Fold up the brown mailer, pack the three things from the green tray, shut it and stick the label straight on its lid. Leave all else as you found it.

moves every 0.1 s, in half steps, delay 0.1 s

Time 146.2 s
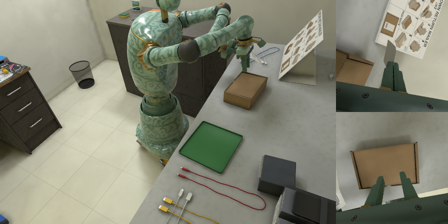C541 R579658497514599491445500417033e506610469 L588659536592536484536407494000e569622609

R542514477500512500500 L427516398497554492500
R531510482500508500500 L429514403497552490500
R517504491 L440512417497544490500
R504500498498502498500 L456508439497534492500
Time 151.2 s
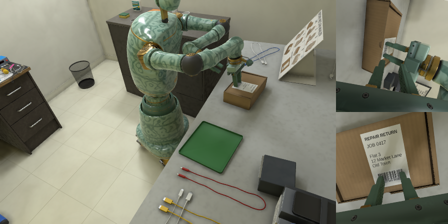C541 R572685505515598489438500421033e508624465 L552669522574534442526406479030e567643600

hold
R500486498 L502494504500500502540
R502460494502500500540 L503488510500500502540
R503430482500500500540 L505482514500500500540
R500416472500500500540 L505478516500498498531
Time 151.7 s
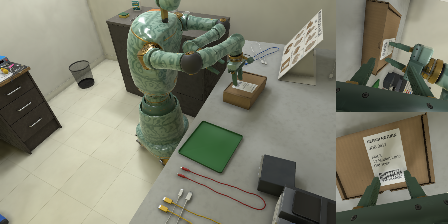C541 R572680504514598489438500421066e508622465 L553668524573535442527406479071e568643601

R499412464500500500526 L505476518
R499418462 L505480518500500500500
R498432466 L505482514
R498450476 L505486510
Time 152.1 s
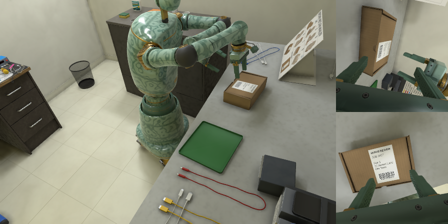C541 R572661496514598489438500421082e503613465 L554663528574534442527406479100e569640605

R499472486 L502492506
hold
hold
hold
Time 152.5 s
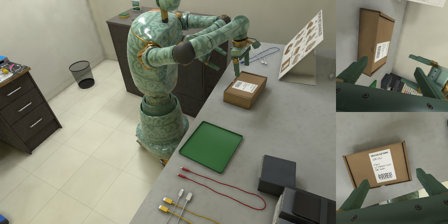C541 R572656493514598489438500422099e501609465 L555662529574534442527406479100e570639606

hold
hold
hold
hold
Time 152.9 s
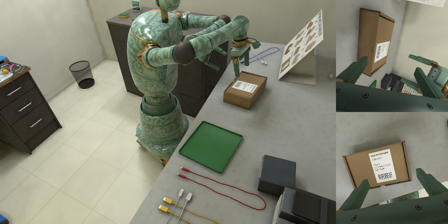C541 R572657493514598489438500422099e501609465 L555662529574534442527406479100e570639606

hold
hold
hold
hold
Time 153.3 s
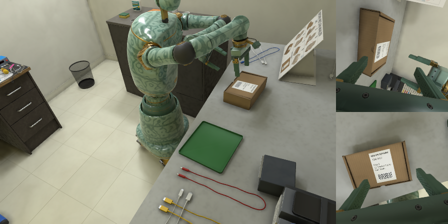C541 R572657493514598489438500422099e501609465 L555662529574534442527406479100e570639606

done
